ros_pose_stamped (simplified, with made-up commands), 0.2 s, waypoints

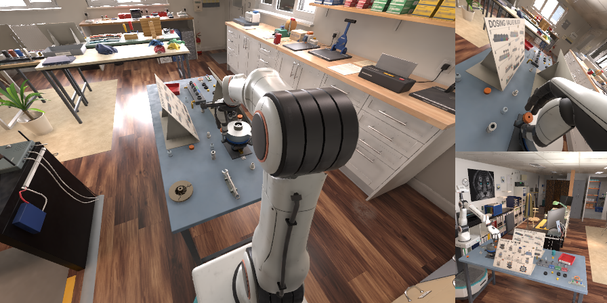R 659 -110 167, -1 -1 -100, 99 -13 -1, 33, tips 21 39 177, 34 93 178, 9 94 178, -14 57 93, -30 56 85. Base. Head -22 45. Camera 17 125 689, 66 -27 -71, -37 -93 0
pose: {position: {x: 0.6585, y: -0.1099, z: 0.1675}, orientation: {x: 0.753, y: 0.658, z: -0.007, w: 0.002}}
gripper: {position: 0.0333}
thumb: {thumb_x: 0.0209, thumb_y: 0.0390, thumb_z: 0.1765}
index: {index_x: 0.0340, index_y: 0.0932, index_z: 0.1776}
middle: {middle_x: 0.0090, middle_y: 0.0940, middle_z: 0.1778}
ring: {ring_x: -0.0142, ring_y: 0.0573, ring_z: 0.0934}
little: {little_x: -0.0300, little_y: 0.0558, little_z: 0.0850}
base: {forward: 0.0000, left: 0.0000, turn_left: 0.000}
head: {pan: -0.384, tilt: 0.782}

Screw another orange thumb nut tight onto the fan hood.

pose: {position: {x: 0.6590, y: -0.1106, z: 0.1675}, orientation: {x: 0.693, y: 0.721, z: -0.003, w: 0.000}}
thumb: {thumb_x: 0.0208, thumb_y: 0.0386, thumb_z: 0.1760}
index: {index_x: 0.0340, index_y: 0.0926, index_z: 0.1777}
ring: {ring_x: -0.0143, ring_y: 0.0573, ring_z: 0.0936}
little: {little_x: -0.0295, little_y: 0.0559, little_z: 0.0850}
base: {forward: -0.0001, left: -0.0002, turn_left: 0.000}
